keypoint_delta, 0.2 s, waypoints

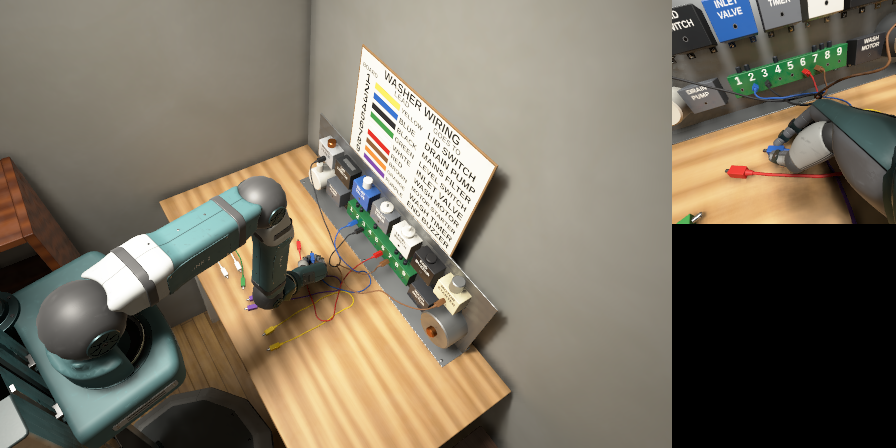R 10 1123 702, -1 59 81, 100 0 1, 1, tips 16 34 124, 19 55 126, 7 44 66. Base. Camera 1134, 6 80 59, 100 -7 0

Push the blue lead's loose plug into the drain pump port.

R500497500504499500495499500t502525490i502476488m500500498 B500500500
